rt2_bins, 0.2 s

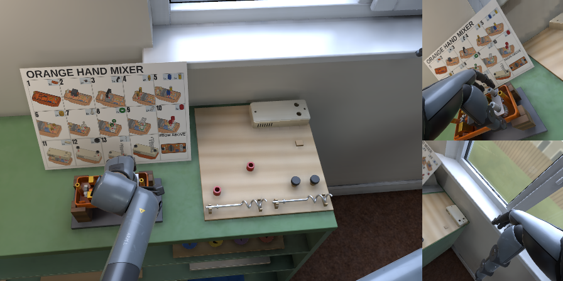R 421 -331 405, 0 0 -100, 100 0 0, 96, tips 17 -13 122, 29 106 123, 6 107 125, -18 107 121. L 567 362 119, 2 -4 -100, -98 19 -3, 50, tips 17 -1 124, 28 -91 125, 6 -45 69, -13 -41 61. Camera 104 381 1011, 48 -24 -84, -41 -91 4

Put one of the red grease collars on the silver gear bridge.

0 128 128 128 128 128 128 0 128 128 128 128 128 128 128 128 128 128 128 128 128 128 131 128 128 128 120 128 128 128 128 128 128 128 129 132 128 129 132
